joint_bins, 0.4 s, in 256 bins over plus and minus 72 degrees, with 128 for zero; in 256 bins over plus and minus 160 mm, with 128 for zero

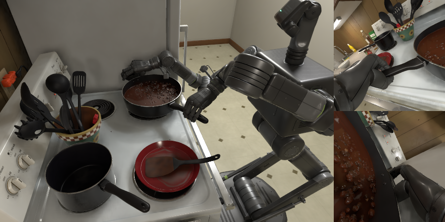R joints 33 31 5 102 29 -59 -23, 622 -403 85, 61 -27 -75, 79 34 52, 38, tips 14 30 121, 24 84 126, 7 83 125, -10 43 56, -22 42 51. L joints 124 -1 -108 120 70 -101 149, 404 -28 94, 34 -1 -94, -83 -48 -29, 0, tips 15 -39 122, 20 -55 125, 5 -47 121, -12 -48 121, -28 -60 109. Torso joints 259. Camera 623 647 655, -15 -78 -61, -98 19 0

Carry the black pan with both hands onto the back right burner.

129 128 128 128 129 128 128 62 129 128 128 128 128 128 128 128 128 128 128 128 128 128 128 129 128 129 128 129 127 127 0 128 128 128 128 127 128 128 128 128 128 128 128 128 128 128 128
